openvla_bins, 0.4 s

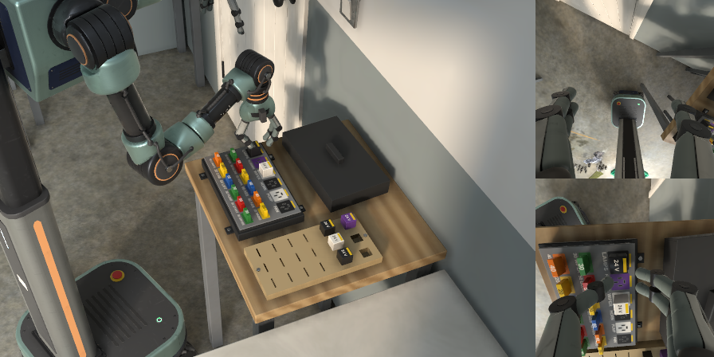R -22 -96 1756, 4 69 73, 92 -30 24, 30, tips 0 -24 144, 12 23 146, -12 23 146. L -126 -453 1924, -1 71 71, 68 52 -51, 126, tips 0 75 145, 12 -74 147, -12 -74 147. Base. Camera 1243, 1 -70 -71

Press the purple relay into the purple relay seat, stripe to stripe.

179 166 91 128 128 128 68 128 126 129 128 129 128 128 128 128 129 128 128 128 128 128 255 128 128 128 128 128 128 128 128 128 128 128 128
